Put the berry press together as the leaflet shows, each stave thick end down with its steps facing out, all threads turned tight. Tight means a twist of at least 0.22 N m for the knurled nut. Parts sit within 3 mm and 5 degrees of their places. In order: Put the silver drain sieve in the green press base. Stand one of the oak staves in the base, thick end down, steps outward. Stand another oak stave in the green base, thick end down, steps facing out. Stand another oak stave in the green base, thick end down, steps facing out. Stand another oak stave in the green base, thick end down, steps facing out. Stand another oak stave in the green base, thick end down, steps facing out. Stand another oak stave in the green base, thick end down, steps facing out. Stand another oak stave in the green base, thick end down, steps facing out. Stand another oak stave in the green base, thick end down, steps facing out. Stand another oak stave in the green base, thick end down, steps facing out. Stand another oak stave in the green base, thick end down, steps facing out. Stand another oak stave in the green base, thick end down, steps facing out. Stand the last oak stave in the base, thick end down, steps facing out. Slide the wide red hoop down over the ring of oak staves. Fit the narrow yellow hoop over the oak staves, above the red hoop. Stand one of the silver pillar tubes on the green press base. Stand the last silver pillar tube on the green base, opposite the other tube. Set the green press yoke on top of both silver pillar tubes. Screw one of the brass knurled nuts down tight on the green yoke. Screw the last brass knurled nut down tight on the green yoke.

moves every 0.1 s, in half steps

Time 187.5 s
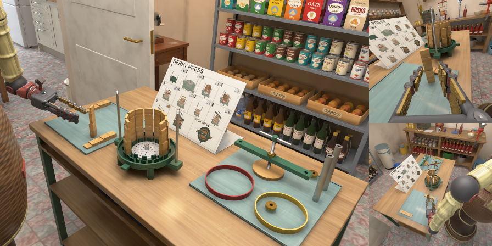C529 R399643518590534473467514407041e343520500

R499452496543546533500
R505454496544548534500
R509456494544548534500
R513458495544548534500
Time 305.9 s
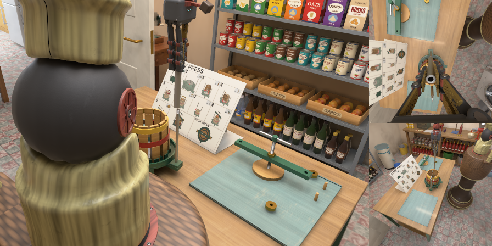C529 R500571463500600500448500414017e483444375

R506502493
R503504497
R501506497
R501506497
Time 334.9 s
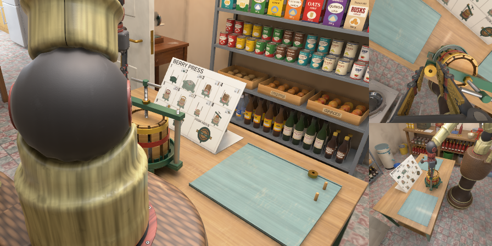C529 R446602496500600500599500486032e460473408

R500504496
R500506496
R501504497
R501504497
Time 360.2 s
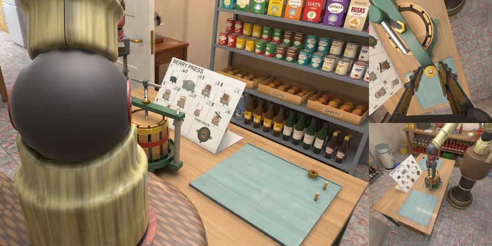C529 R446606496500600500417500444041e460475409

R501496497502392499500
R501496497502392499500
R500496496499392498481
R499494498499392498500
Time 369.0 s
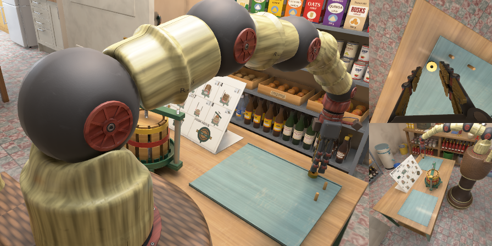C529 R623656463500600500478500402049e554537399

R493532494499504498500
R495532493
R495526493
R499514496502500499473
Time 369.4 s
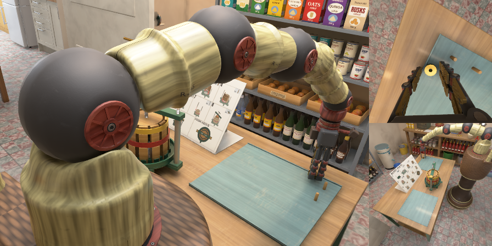C529 R623663463500600500476500403049e554542399

R497504497
hold
hold
hold
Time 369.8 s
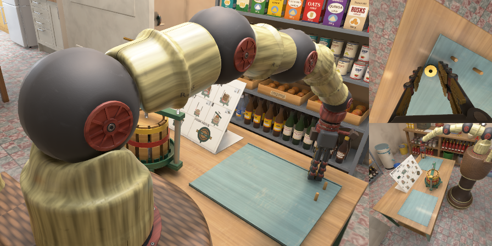C529 R623663463500600500476500403039e554543399

hold
hold
hold
hold
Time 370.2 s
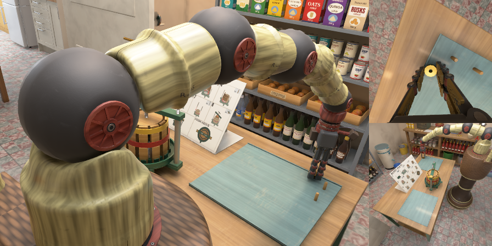C529 R623663463500600500476500403031e554543399

hold
hold
R495484498
R492470497
R473452498500498500500
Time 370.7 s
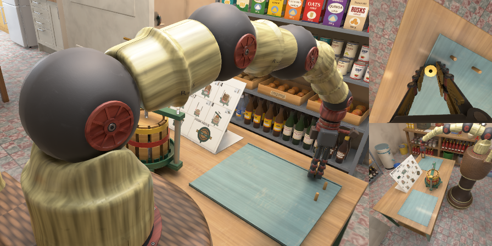C529 R622661463500600500476500403031e554539399

R447442497500494500500
R421438497500486500500
R404438497498478501500
R393436497498470501500
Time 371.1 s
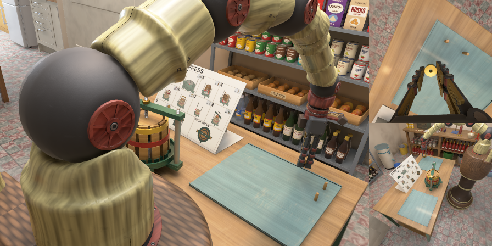C529 R607649462501600501486501401031e547516400

R387432497498464501500
R385428496499462503500
R385424496497460503500
R388420494497458503500
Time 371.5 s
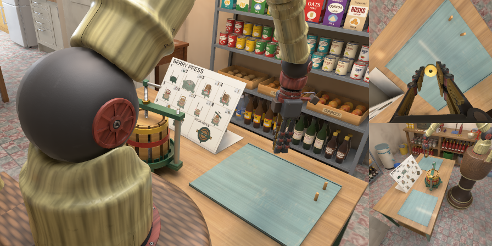C529 R582634461502600501515501401031e532493399

R391418496499456503500
R391418496499456503500
R388418494497456503500
R386424495497456503500
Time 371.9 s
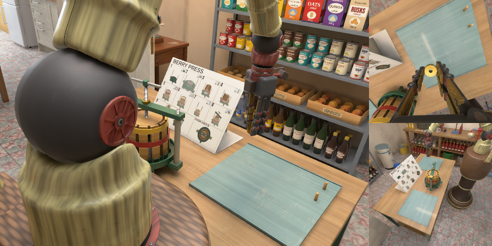C529 R558617460501600501546500411031e517474394

R383430497499456503500
R378440496499458503500
R376446495499458503500
R376452495499460503500
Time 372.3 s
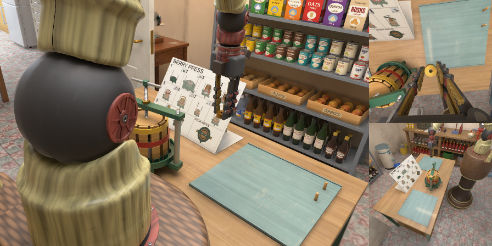C529 R531604460501600501572500430031e500462388

R374456496499462503500
R378462496499468503500
R391470496499474503500
R419484495499484503500
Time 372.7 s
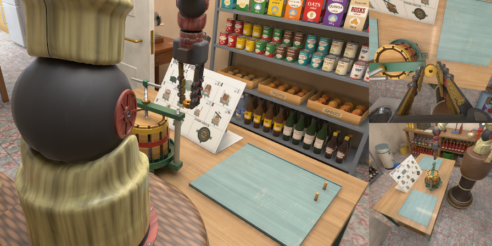C529 R505596459501600500587499450031e487454383

R452496497499492503500
R478502500
R494504500501500502500
R499502498
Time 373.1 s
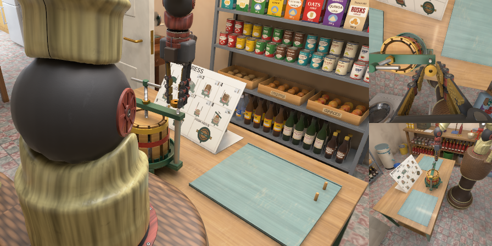C529 R499597459500600500588500453031e484454383

hold
hold
hold
hold
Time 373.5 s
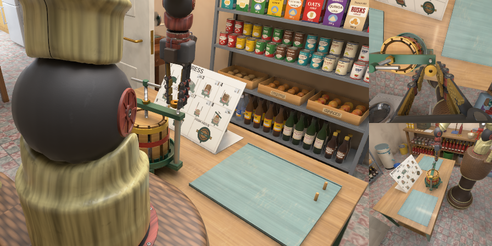C529 R498597459500600500588500453031e484454383

R502498499
R503500503
R504500505
R505502507
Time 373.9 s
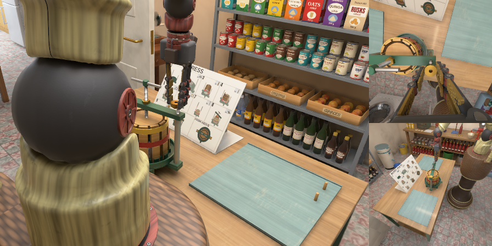C529 R499598460500600500588500453031e485455385

R505502507
R504502505
R506500504
R506500504
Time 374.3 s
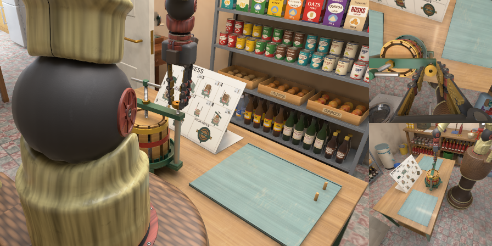C529 R500599462500600500588500453031e485457386

R503502503
R503504501
R501504497
R501504497
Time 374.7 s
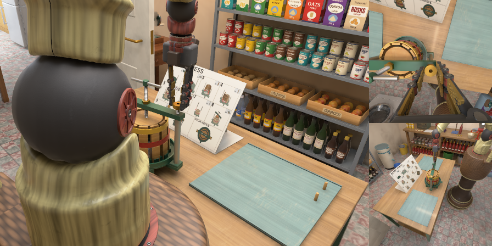C529 R500601463500600500588500453031e486458388

R500504496
R500504496
R500504496
R499506498
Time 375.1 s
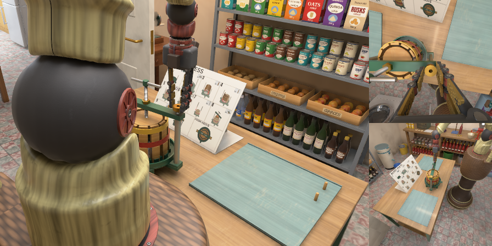C529 R500603463500600500588500453031e486459388

R499506498
R501496497
hold
hold
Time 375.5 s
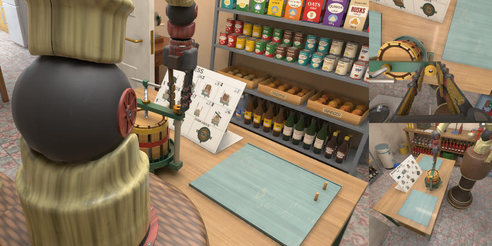C529 R500603463500600500588500453031e486459389

hold
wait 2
R499496496500508500500
R500496496500548500500
R500496496500592500500
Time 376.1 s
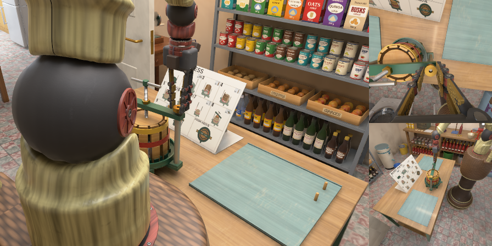C529 R501603463500600500580500440031e486459389

R500498496500614500500
R500498496500616500500
R500498496500616500500
R500498496501616502500
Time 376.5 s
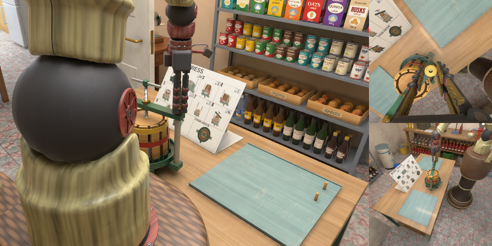C529 R501603463501600500505500400031e486459389

R500498496501616502500
R499498496500616500500
R499496496500616500500
R499498496501616502500
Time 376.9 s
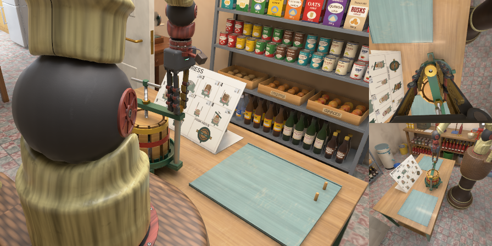C529 R501603462501600499426500432031e486459389

R499498496503616501500
R499496496500616500500
R499496496500616500500
R497496497500616500500
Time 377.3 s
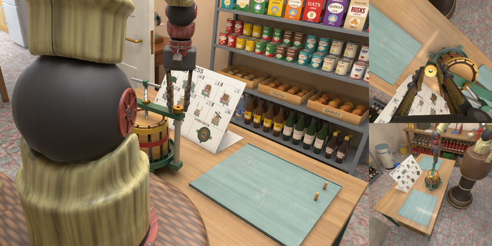C529 R500604462500600499401501514031e486459389

R497496497503618501500
R497496499502616499500
R499496498500616500500
R499496498501616502500
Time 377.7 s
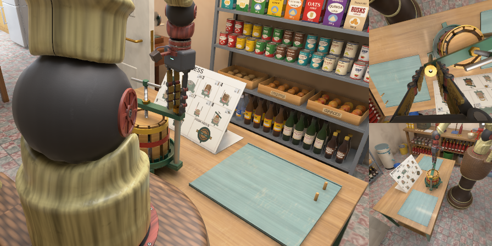C529 R500604462500600499448501586031e486459389

R499498498501616502500
R499498498500616500500
R499498498502616499500
R499498498502616499500
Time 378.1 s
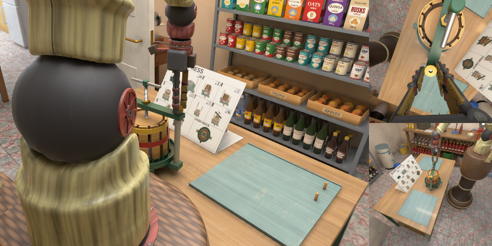C529 R500604462500600499533501594031e486459389

R499498498501616502500
R501498497503618501510
R501498497502618499500
R501498497500608500500
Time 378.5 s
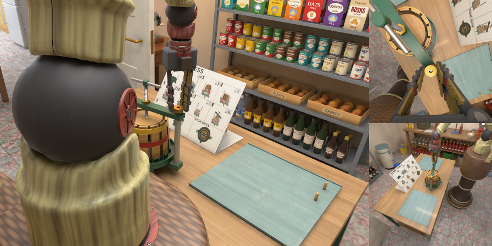C529 R500604463500600500594500533031e486459389

R501498497500566500500
R499498496500516500500
R499496496500458500500
R500496496500412500500
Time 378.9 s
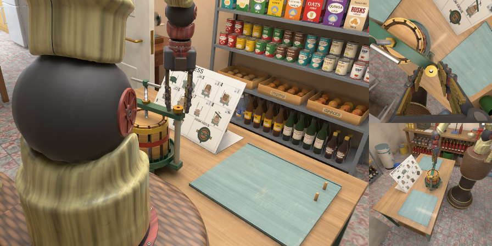C529 R500604463500600500598500519041e486459389

R500496496500394500500
R500496496500392500500
R500496496500392500500
R500496496500392500500
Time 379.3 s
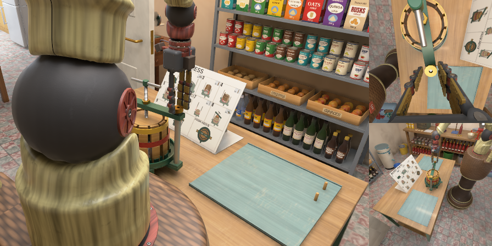C529 R500604462500600500554500584041e486459389

R500496496500390500500
R500496496500390500500
R500496496500392500500
R500496496500392500500
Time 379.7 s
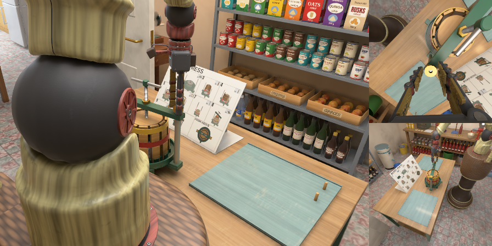C529 R500604462500600499474501597041e486459389

R501496497500392500500
R503496497500392500500
R503496497500392500500
R503498497500392500500
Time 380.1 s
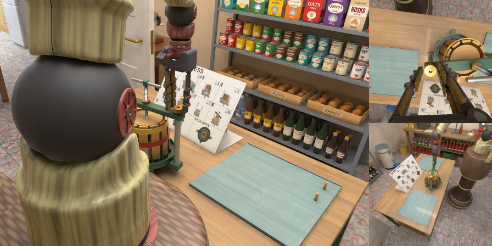C529 R500604462500600500411500546041e486459389

R501498497500392500500
R501496497500392500500
R501496497500392500500
R501496497500390500500
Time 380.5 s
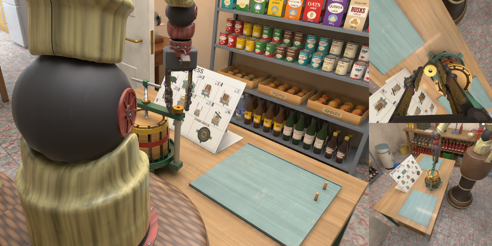C529 R500604462500600499406500466041e486459389

R501496497500390500500
R501496497502392499500
R501498497502392499500
R501496497500392500500
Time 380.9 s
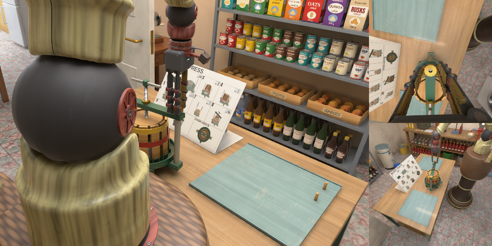C529 R501604462500600500461500408041e486459389

R502496499500392500500
R500496500502392499500
R499498498502392499500
R499496496500392500481
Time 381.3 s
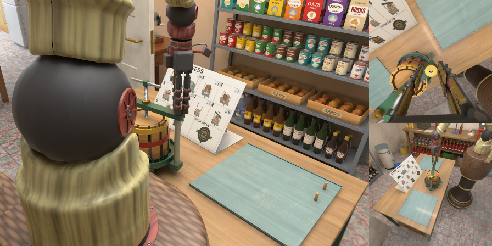C529 R501604463500600500542500409041e486459389

R499496496499392498500
R499496498500398500500
R499496496500436500500
hold
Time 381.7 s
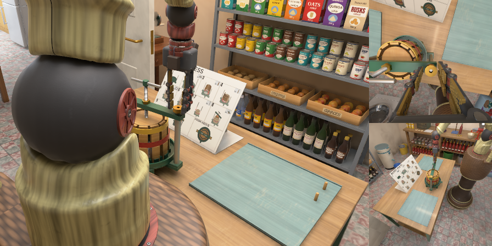C529 R500604463500600500590500456038e486459389

hold
hold
hold
hold
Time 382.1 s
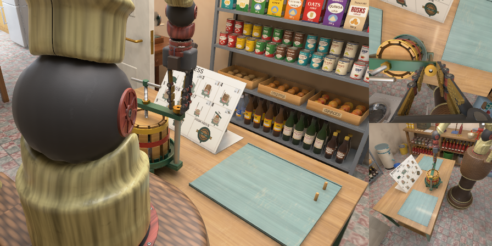C529 R500604463500600500590500457032e486459389

hold
R501496497500546500500
R501496497501592502500
R503496497503606501500
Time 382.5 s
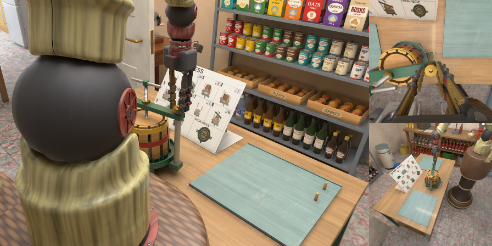C529 R500604463500600500570500429031e486459389

R503496497500608500500
R501496497500608500500
R500496496501608502500
R500496496501608502500
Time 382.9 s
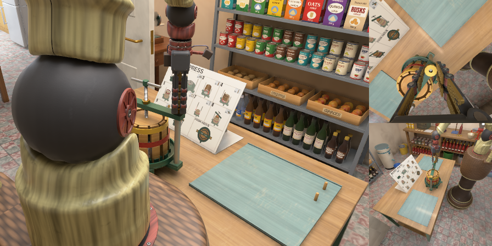C529 R501604463500600500496500400031e486459389

R500496496500610500500
R500496496500610500500
R500496496500608500500
R500496496500608500500
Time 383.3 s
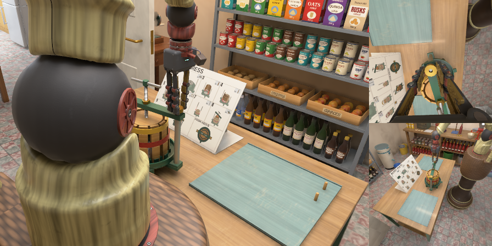C529 R501604462500600499424500435031e486459389

R499496496500608500500
R499496496502608499500
R499496496502608499500
R499496496500610500500
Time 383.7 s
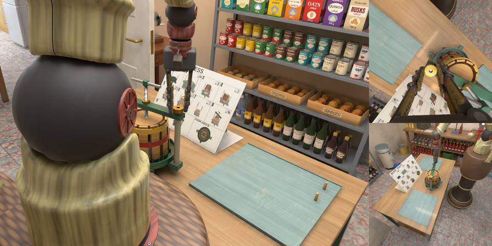C529 R501604462500600499401501512031e486459389

R499496496500610500500
R499496496500608500500
R497496497501608502500
R497496499502608499500
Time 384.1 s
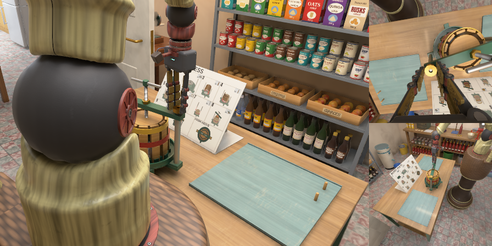C529 R500604462500600499442501581031e486459389

R497496499500608500500
R497496499501608502500
R499496498503608501500
R499496498502610499500
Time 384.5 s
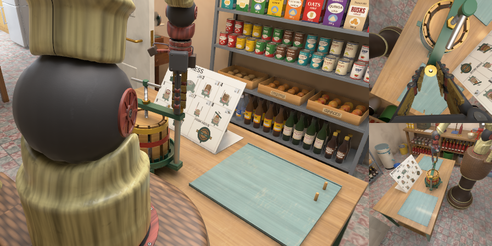C529 R500604462500600499520501598031e486459389

R500496500500610500500
R500496500503608501500
R500496500503608501510
R500496500500608500500
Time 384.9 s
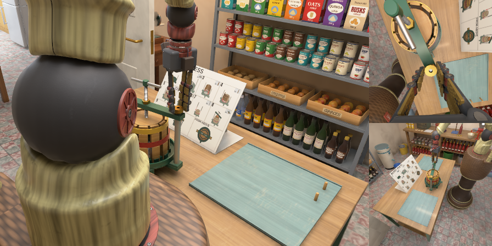C529 R500604462499600500586501551031e486459389

R500496500500600500500
R502496499502562499500
R501496497502516499500
R500498494500458500500
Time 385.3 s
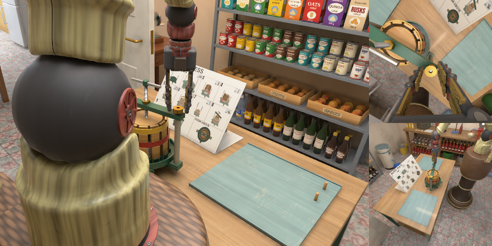C529 R500604463500600500600500507042e486459389

R500498496500412500500
R500496496500394500500
R499496496500392500500
R499496496500392500500
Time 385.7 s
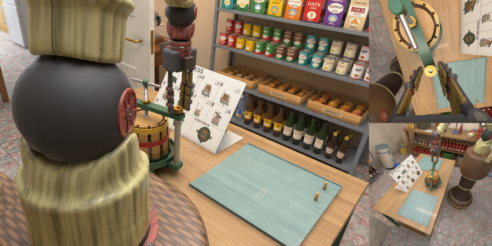C529 R500604463500600500570500572042e486459389

R500496496500390500500
R500496496500390500500
R500496496500392500500
R502496495500392500500
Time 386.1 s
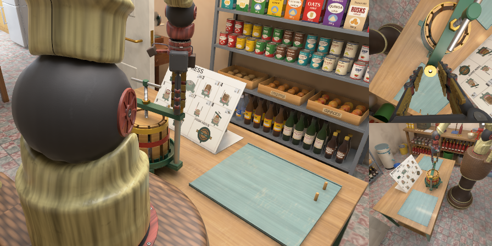C529 R500604462500600500494500600042e486459389

R502498495500392500500
R500498496500392500500
R500496496500392500500
R503496497500392500500
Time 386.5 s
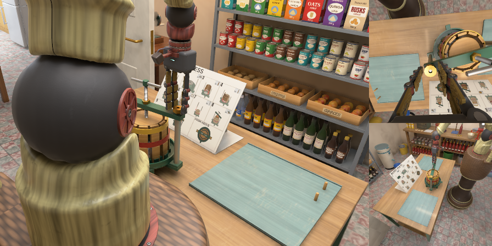C529 R500604462500600499422500563042e486459389

R503496497500392500500
R501496497500392500500
R501496497500392500500
R501496497502390499500
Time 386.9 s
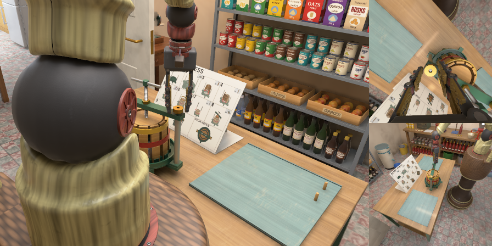C529 R500604462500600499401500486042e486459389

R501496497502390499500
R501496497499392498500
R502496499499392498500
R502498499500392500500
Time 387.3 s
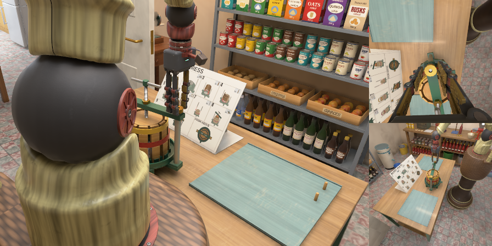C529 R501604462501600500444500417042e486459389

R501498497500392500500
R501496497500392500500
R499496498500392500500
R499496498500392500500
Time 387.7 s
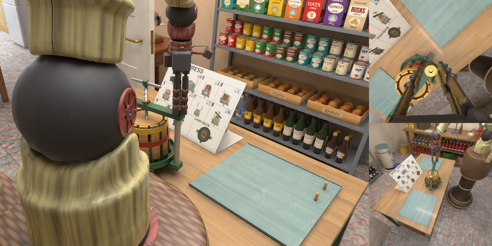C529 R501604463500600500523500403042e486459390

R499496496500392500480
R499496496502392499500
R499496498502398499500
R499496498500436500500
